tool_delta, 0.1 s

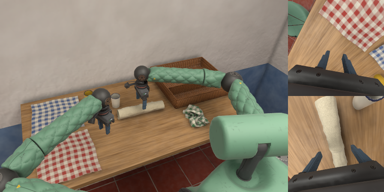R 15 934 1097, 1 100 0, -37 0 93, 93. L -170 895 832, 0 100 0, -76 0 65, 40. Base. Camera 1019, 2 63 78, 100 -4 0

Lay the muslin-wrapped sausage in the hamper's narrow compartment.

R500500513501501500494 L500500500
